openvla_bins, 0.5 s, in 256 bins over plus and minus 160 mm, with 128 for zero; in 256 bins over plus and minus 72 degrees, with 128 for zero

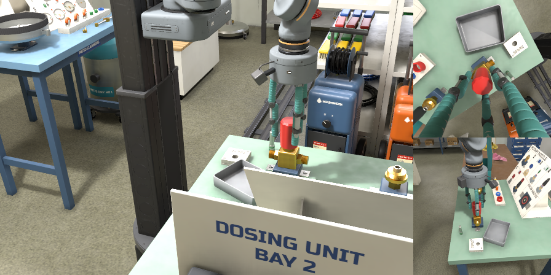R 192 -12 1097, 4 87 49, -95 -12 29, 52. Camera 654, -5 -87 -50

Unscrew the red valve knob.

128 126 127 131 178 157 104
